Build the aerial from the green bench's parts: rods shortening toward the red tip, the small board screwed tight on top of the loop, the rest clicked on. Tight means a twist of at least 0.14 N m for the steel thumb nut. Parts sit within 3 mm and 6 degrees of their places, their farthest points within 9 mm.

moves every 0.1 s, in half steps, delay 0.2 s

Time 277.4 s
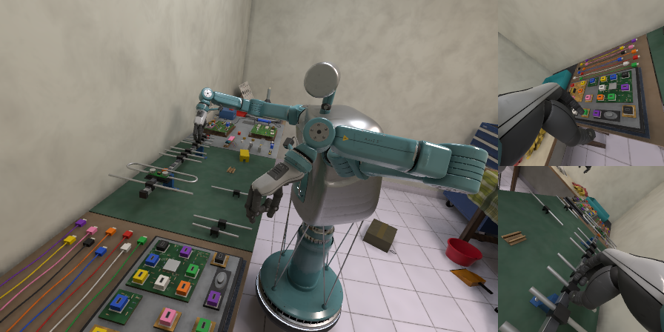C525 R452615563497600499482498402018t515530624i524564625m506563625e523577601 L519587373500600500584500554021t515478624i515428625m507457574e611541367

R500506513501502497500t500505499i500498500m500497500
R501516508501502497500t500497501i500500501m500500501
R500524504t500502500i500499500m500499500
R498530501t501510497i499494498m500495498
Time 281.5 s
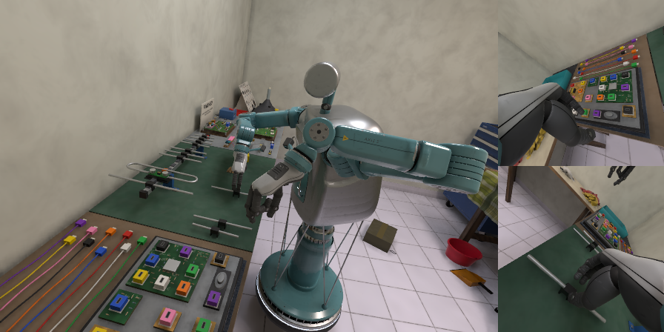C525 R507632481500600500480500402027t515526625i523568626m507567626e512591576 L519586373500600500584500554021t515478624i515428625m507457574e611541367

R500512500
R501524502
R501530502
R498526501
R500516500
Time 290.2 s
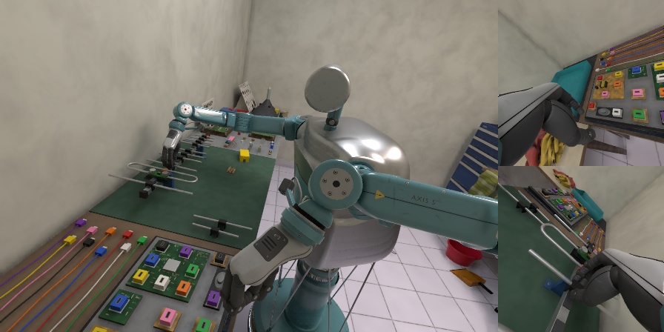C525 R437619487497600498474497403012t514533624i524560625m506561625e506582538 L510586317500600500583500556021t515478624i515428625m507457574e602541313

Rt500499500i500501500
Rt500498500i500502500m500502500
Rt500498500i500502500m500502500
Rt500496500i500503500m500504500
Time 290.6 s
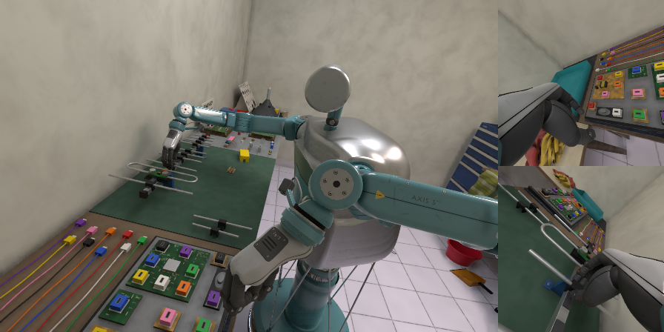C525 R437619487497600498474498403016t514531624i524562626m506563625e506582538 L510587317500600500583500556021t515478624i515428625m507457574e602541313

Rt500495500m500502500
hold
Rt500496500
R500500500
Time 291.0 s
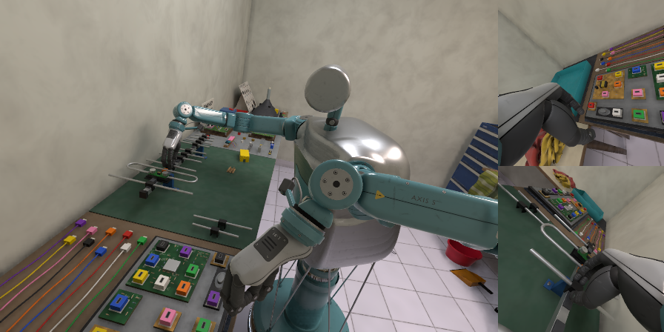C525 R437619487497600498474498403021t514529624i524565626m507566625e506582538 L510587317500600500583500556021t515478624i515428625m507457574e602541313

R500484500t501497501
R501470502t502500501i500496500m500497500e494480502
R501472508501496497500t501504501i500495500m500495500
R501490515501492497500t501506500
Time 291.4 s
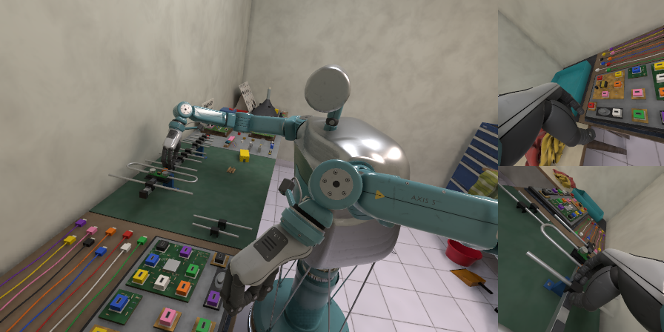C525 R437617487497600498474498403024t514526624i524565626m507565625e505581539 L510587317500600500583500556021t515478624i515428625m507457574e602541313

R501500515501492497500t500504500i500499500m500499500
R503506514501492497500t500507498i500497499m500497499
R503514508t500503500i500500499m500499500
R499524503t500501500
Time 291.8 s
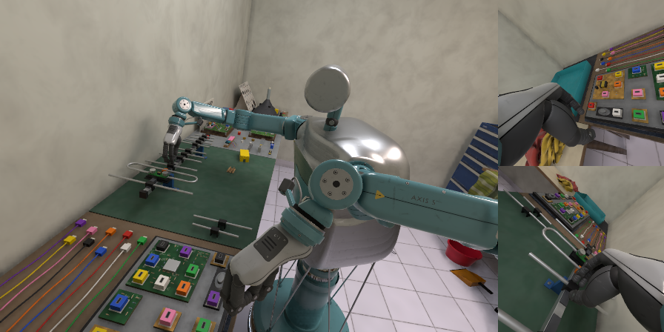C525 R437615489499600499479499402015t515531625i524560626m507561625e505579538 L510587317500600500583500556021t515478624i515428625m507457574e602541313

R498528501i500501500
R499536503i500502501m500502501
R499536504i501504502
R498532505i501506503m500505502
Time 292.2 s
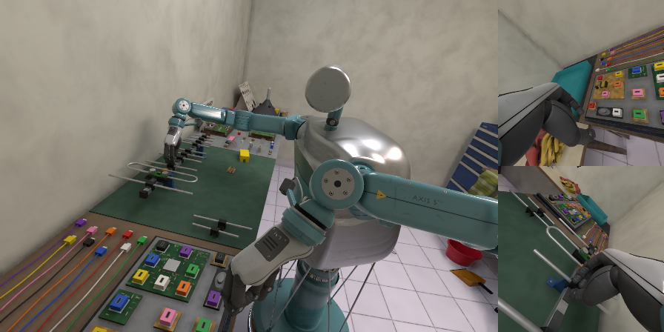C525 R437616490499600498480498402009t515533624i523557624m506558624e505580538 L511586317500600500583500556021t515478624i515428625m507457574e602541313

R498516507
R498500507t500498500i501510504m500509503
R499484504i501511503
R500474500i501510502m501506502
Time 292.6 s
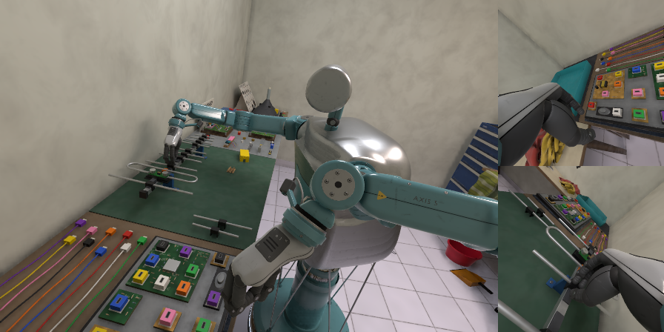C525 R437616490499600498480498402010t515533624i523557624m506560625e505580538 L510587317500600500583500556021t515478624i515428625m507457574e602541313

R500476500i500502500m501500500
R500490500i500497499m500497499
Ri499495499
hold
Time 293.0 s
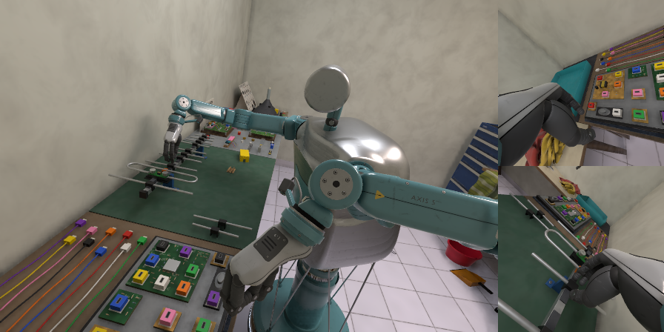C525 R437613490499600499480499402020t515532624i524567627m507566627e504578537 L510586317500600500583500556021t515478624i515428625m507457574e602541314

Ri500498499
R507500508502504499500
R519500523502510499500
R536500542500518500500
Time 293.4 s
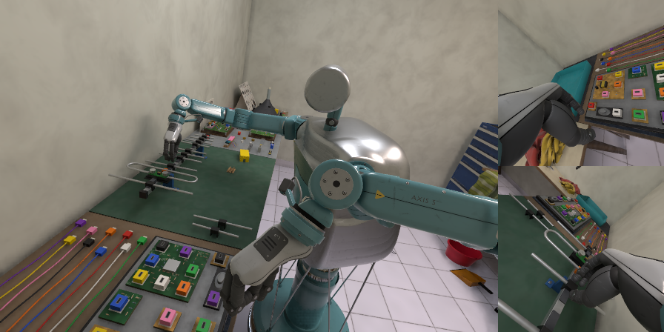C525 R437613490499600499480499402016t515531624i524562626m506563626e504578537 L510586317500600500583500556021t515478624i515428625m507457574e602541313

R554500564498526501500e566500585
R565500577500532500500
R571500583500536500500
R573500582499536498500
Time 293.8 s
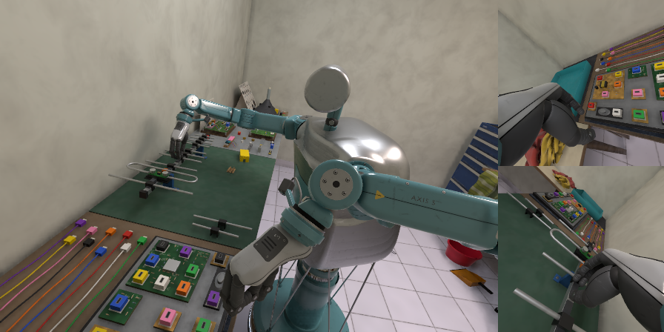C525 R444612498499600500469500405016t515531624i524562625m506563626e513579549 L510587317500600500583500556021t515478624i515428625m507457574e602541313

R574500584499536498500
R572500585500534500500
R572502585500534500500
R572504585499536498500t500494500i500506500m500505500
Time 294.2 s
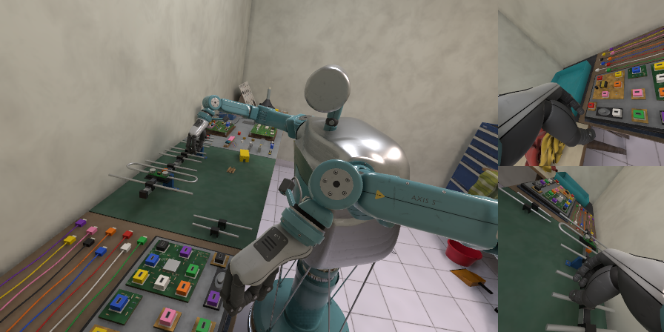C525 R461612518499600500442500418016t515531624i524562625m506563626e540575569 L510587317500600500583500556021t515478624i515428625m507457574e602541313

R572508585499536498500t500489500i500512500m500511500
R572512585500536500500t500484500i500516500m500516500
R572516585500536500500t500483500i500517500m500517500
R572518585500536500500i500511500e602456494
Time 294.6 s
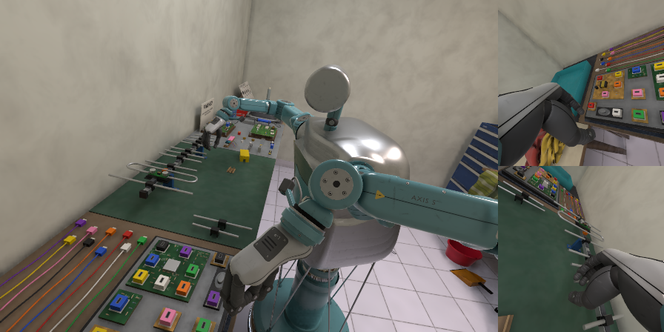C525 R476614535499600500424500435032t515524624i524570625m506570626e564565575 L510586317500600500583500556021t515478624i515428625m507457574e602541313

R571522583499534498500e591462487
R571524583499534498500e583464482
R571526583502534499500e577466477
R571524583502536499500e572474475
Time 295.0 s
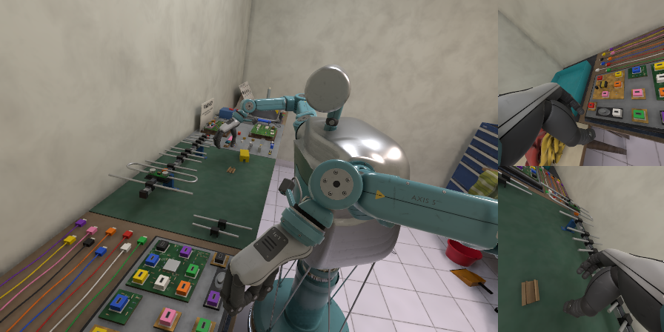C525 R491618553499600500410500457059t515510624i524584625m506584626e584555572 L510587317500600500583500556021t515478624i515428625m507457574e602541313

R571524581500536500500
R568524578500534500500
R561524572502530499500
R547524556502522499500
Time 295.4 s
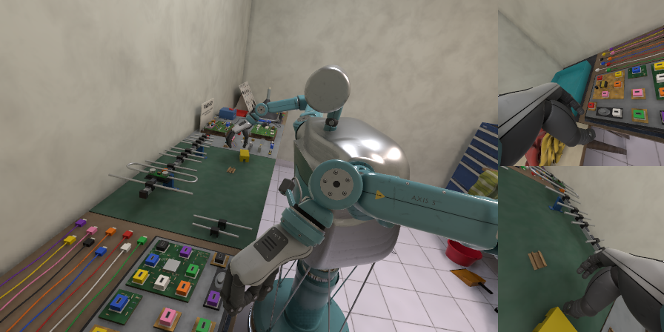C525 R505623570499600500402499481060t515509624i524584625m506585626e597551567 L510587317500600500583500556021t515478624i515428625m507457574e602541314

R526530533499514498500
R511526513
R501514504
hold
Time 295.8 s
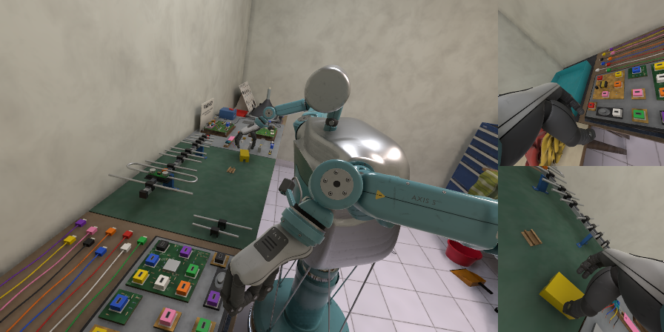C525 R514627579500600501400500495060t515509624i524584625m506585626e601551565 L510586317500600500583500556021t515478624i515428625m507457574e602541314

R500500500
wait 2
R500510500
R498522501
R498528501
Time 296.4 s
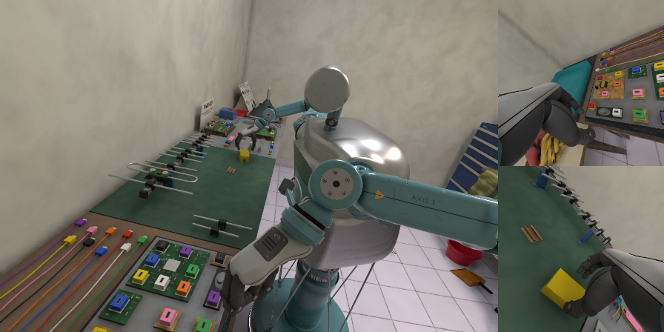C525 R514629580500600501400500495060t515509624i524584625m506585626e600552566 L510587317500600500583500556021t515478624i515428625m507457574e602541314

R497528499500498500500
R499526498
R500522500
R501512502
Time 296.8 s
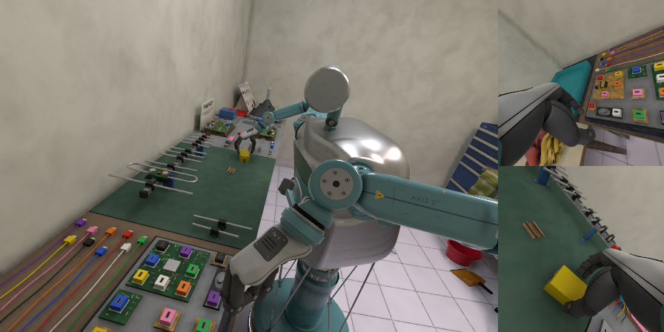C525 R514634580500600500400500495060t515509624i524584625m506585626e599553567 L510587317500600500583500556021t515478624i515428625m507457574e602541314

hold
hold
Rt500504500i500497500m500497500
Rt500506500i500495500m500495500
Rt500506500i500495500m500495500
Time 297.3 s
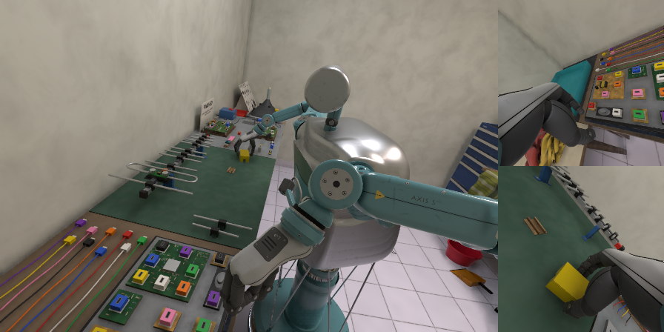C525 R514637580500600501400500495060t515509624i524584625m506585626e598554567 L510587317500600500583500556021t515478624i515428625m507457574e602541314

Rt500505500i500495500m500495500
Rt500504500i500495500m500494500
Rt500504500i500495500m500494500
Ri500499500m500498499
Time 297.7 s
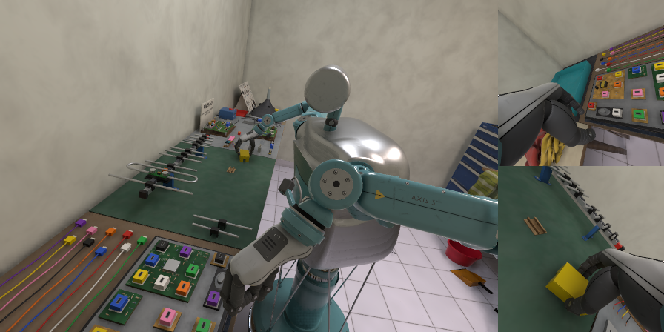C525 R514637580500600501400500495047t515516624i524578625m506578626e598554567 L510587317500600500583500556021t515478624i515428625m507457574e602541314

Rt501514498i499495499m500495498
Rt502524495i499490499m500490497
Rt502526494i499488498m499488497
R499498498t502527493i499486497m499486496
R495484493500498500500i498485497m499485496
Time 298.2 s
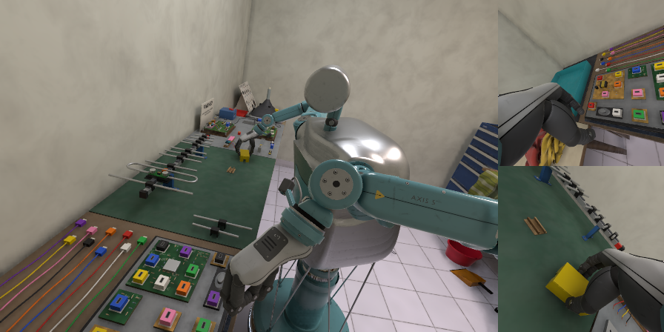C525 R514637580500600500400500495044t515518624i524576625m507577625e598554567 L510587317500600500583500556021t515478624i515428625m507457574e602541314

R489470487500496500500
R475462464500488500500m500486496
R460460440500482500500
R446458425500476500500
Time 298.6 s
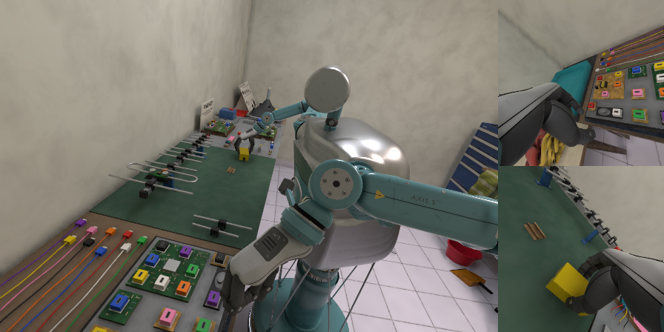C525 R512633578500600501400500492043t515518624i523576625m506576625e598553567 L510586317500600500583500556021t515478624i515428625m507457574e602541314

R442458419498474501500
R441456417498472501500
R443456416500472500500
R441456417500474500500
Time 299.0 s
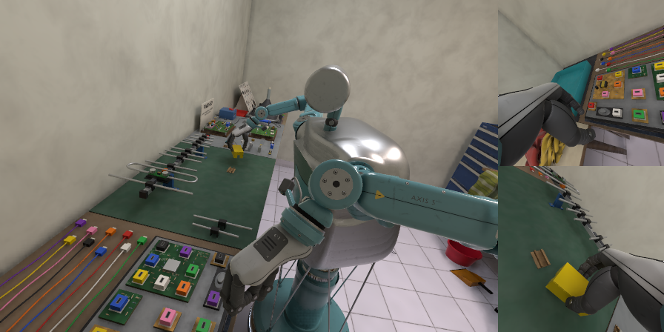C525 R501625562500600500403500475043t515518624i524576625m506576625e592551569 L510587317500600500583500556021t515478624i515428625m507457574e602541314

R441456415500474500500
R441456417500472500500
R441456417498472501500
R441458415498472501500
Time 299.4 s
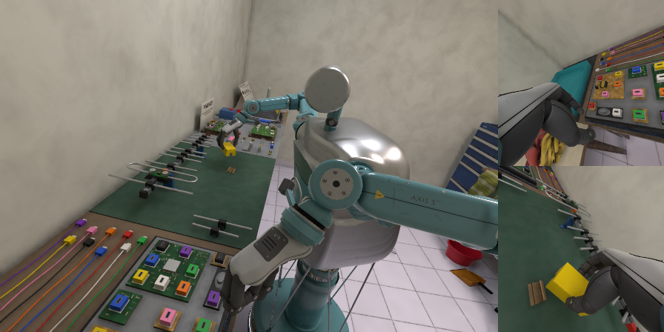C525 R488614543500600501411501455043t515518624i524576625m506576625e577557574 L510587317500600500583500556021t515478624i515428625m507457574e602541314

R440462413500472500500
R438468414500472500500
R437474412501472502500
R437480412499472503500e384544464
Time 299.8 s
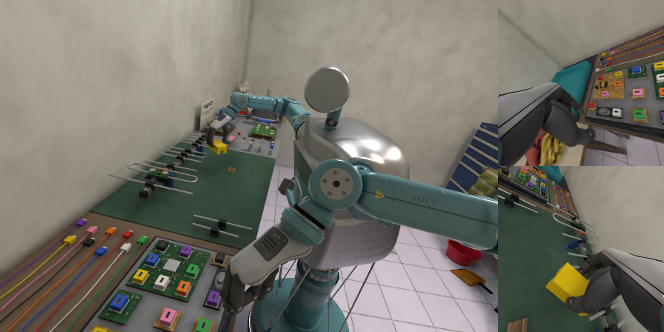C525 R477607527501600501420501440043t515518624i524576625m506576625e561565574 L510587317500600500583500556021t515478624i515428625m507457574e602541314

R437486410498472501500e389532456
R436492408500470500500
R436496408500470500500
R436498408501470502500
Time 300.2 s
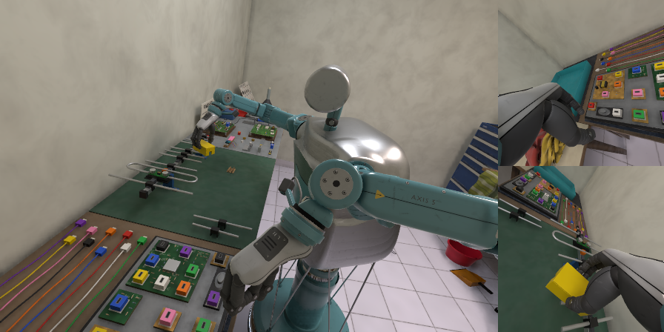C525 R462603506500600500436500423043t515518624i524576625m506576625e531576565 L510587317500600500583500556021t515478624i515428625m507457574e602541314

R437500410501472502500
R436502408500472500500
R436500408500470500500
R436500408501470502500
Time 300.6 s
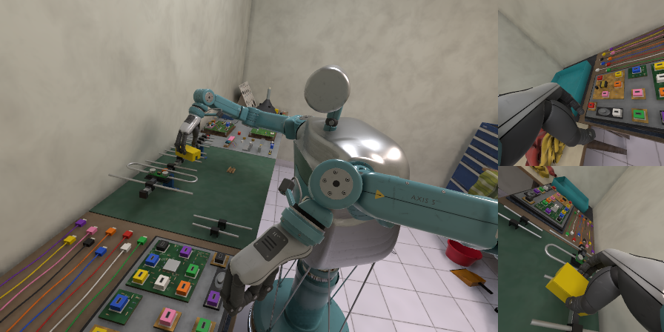C525 R449603487501600501454501411043t515518624i524576625m506576625e512579548 L510586317500600500583500556021t515478624i515428625m507457574e602541314

R439500411499472503500
R444502420498474501500
R451504432501478502500
R468514456501486502500
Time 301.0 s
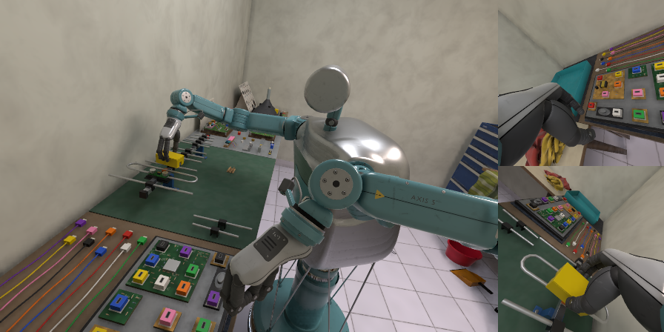C525 R436603469501600500474500404043t515518624i524576625m506576625e498576526 L510587317500600500583500556021t515478624i515428625m507457574e602541314

R484522478
R494518496
Rt501527493
hold
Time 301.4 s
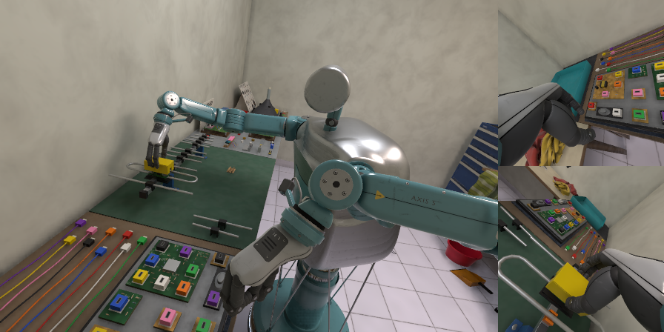C525 R432606463500600500480500402043t515518624i524576625m506576625e495575516 L510587317500600500583500556021t515478624i515428625m507457574e602541314

R500500500
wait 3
R501504502502500499500t503538488i499481496m499481494
R499510503t503540486i499479495m499480493
R499518503t504541485i498479495m499479493
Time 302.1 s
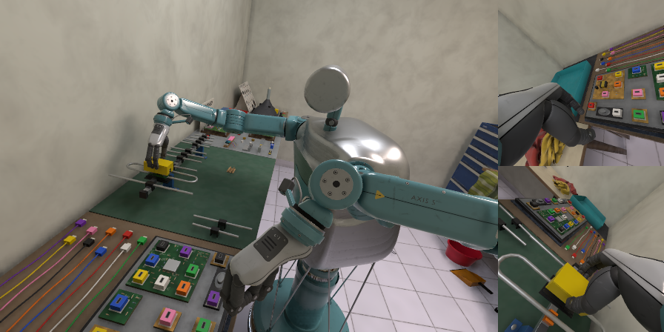C525 R432606463500600500480500402043t515518624i524576625m506576625e495576516 L510587317500600500583500556021t515478624i515428625m507457574e602541314

R500522500
R500524500
R500526500
R500530500
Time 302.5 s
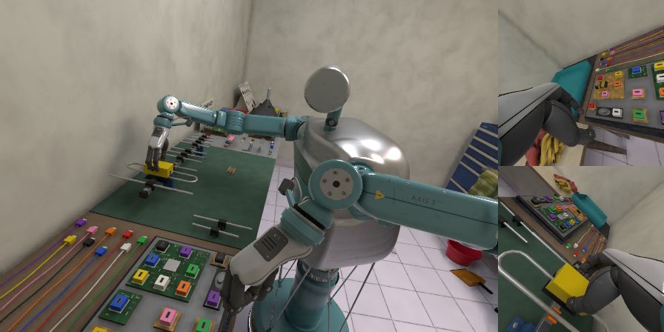C525 R431610463500600501480501402042t514518624i524576625m506576625e496578516 L510587317500600500583500556021t515478624i515428625m507457574e602541314

R500530500e503508503
R500530500e501508502
R498538501501500497500
R498538501
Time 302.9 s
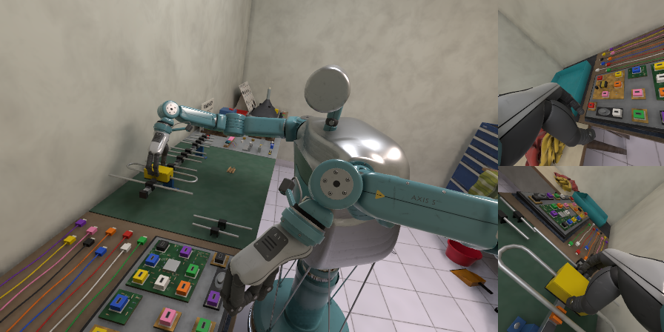C525 R432614463499600501480501402042t514518624i524575625m506576625e496579517 L510586317500600500583500556021t515478624i515428625m507457574e602541313

hold
R499528503
R499518503
R499510503
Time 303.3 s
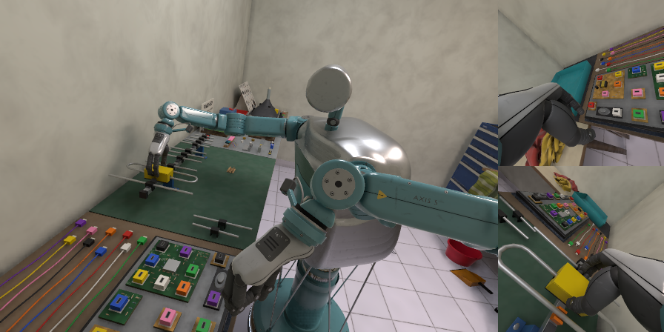C525 R432615463499600500479500402042t514517624i524574625m506575625e496579516 L511586317500600500583500556021t515478624i515428625m507457574e602541313

R498504501
R498502501
hold
hold
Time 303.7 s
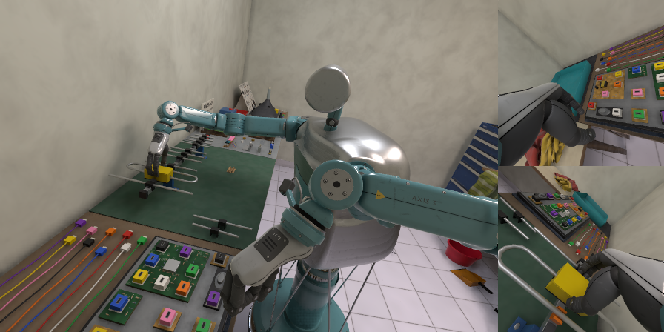C525 R431614463501600501480501402042t514517624i524575625m506575625e496579516 L510587317500600500583500556021t515478624i515428625m507457574e602541313

Rt504535490i498483497m500483495
Rt503528493i499487497m500487496
R500500500t502520497i499491499m500490498
R500498500t501515498i499493499m500492499
R500494500t501513498i499495499m500494499
R500494500t501511499m500494499
R500494500t501509499i500496500m500495499
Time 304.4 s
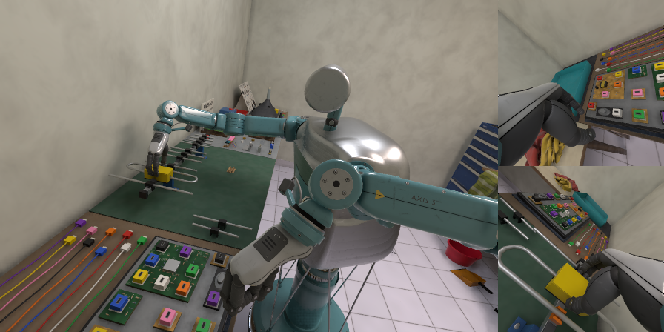C525 R431614463501600501480501402044t514517624i524575625m507576626e496579516 L510586317500600500583500556021t515478624i515428625m507457574e602541313

Rt501508499
Rt501507499i500497500m500496499
hold
Rt500506499
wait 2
Rt500503500i500499500m500498500
Rt500501500i500501500m500500501
Rt500499500m500501500
Rt500498500i500502500m500501499
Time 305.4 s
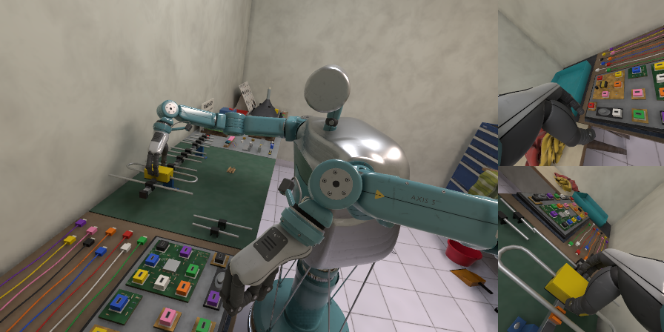C525 R431614463501600501480501402046t515515625i524577626m507577626e496578516 L510586317500600500583500556021t515478624i515428625m507457574e602541313

Rt500498500i500502500m500502499
Rt500497500i500503500m500503500
Rt500496500i500505500m500505500
hold
Rt501499500
